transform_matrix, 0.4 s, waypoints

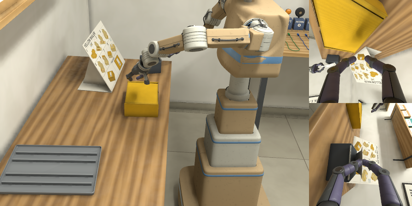R 361 -445 108, 76 64 -10, 11 2 99, 0, tips 0 -2 144, 0 8 145. L 539 58 176, 28 -61 -74, 91 42 0, 20, tips 0 18 146, 0 -18 146. Base. Camera 549 1854 1048, -5 -87 -49, -100 4 3
right matrix: -0.641 0.108 0.760 0.361 0.766 0.020 0.642 -0.445 0.054 0.994 -0.096 0.108; gripper: 0.000; thumb: 0.000 -0.002 0.144; index: 0.000 0.008 0.145
left matrix: -0.311 0.908 0.280 0.539 0.675 0.419 -0.608 0.058 -0.669 0.000 -0.743 0.176; gripper: 0.020; thumb: 0.000 0.018 0.146; index: 0.000 -0.018 0.146
base: 0.000 0.000 0.000

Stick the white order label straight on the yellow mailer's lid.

right matrix: -0.618 0.166 0.769 0.373 0.782 0.024 0.623 -0.396 0.085 0.986 -0.145 0.158; thumb: 0.000 0.025 0.125; index: 0.000 -0.032 0.115
left matrix: -0.312 0.908 0.280 0.539 0.675 0.419 -0.608 0.059 -0.669 0.000 -0.743 0.176; index: 0.000 -0.018 0.147
